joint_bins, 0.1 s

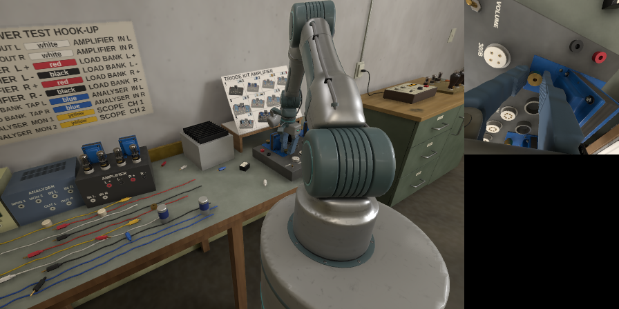R joints 52 52 90 4 35 45, 421 -487 56, 6 -2 -100, 98 -19 7, 23. Torso joints 253. Base. Camera -69 385 589, 61 -63 -49, -74 -67 -7

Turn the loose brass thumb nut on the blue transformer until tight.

128 128 128 123 127 173 34 128 128 128 128
